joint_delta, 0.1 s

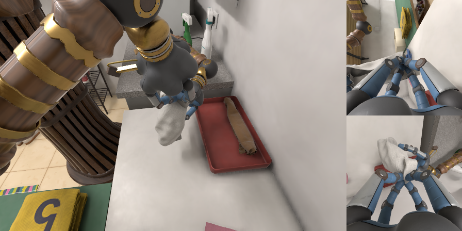R joints 41 84 -63 96 100 -95 -8, 716 -118 1132, 4 43 -90, 43 81 41, 9, tips 0 -15 175, 15 1 174, -1 14 174, -10 -1 173. L joints 36 66 -86 84 139 -63 -36, 667 -83 973, -30 -92 -23, -63 38 -68, 0, tips 0 9 179, 12 2 182, 0 -8 183, -12 -2 180. Torso joints 253. Base. Camera 834 -444 1419, -26 62 -74, 94 33 -5

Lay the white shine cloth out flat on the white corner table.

R503498500501499500498491t500512493i481499488m500481488r515502491 L506526492516493511545500t500478486i464498474m500537475r533502477 B500500500
